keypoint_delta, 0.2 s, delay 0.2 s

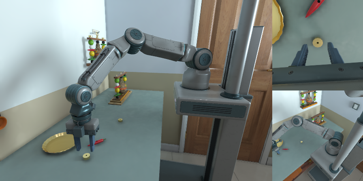R -200 381 483, 0 100 1, 100 0 -7, 46. Base. Camera 434, 0 28 96, 100 -1 0

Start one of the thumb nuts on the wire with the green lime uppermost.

R501537500498500498499501499 B500500500
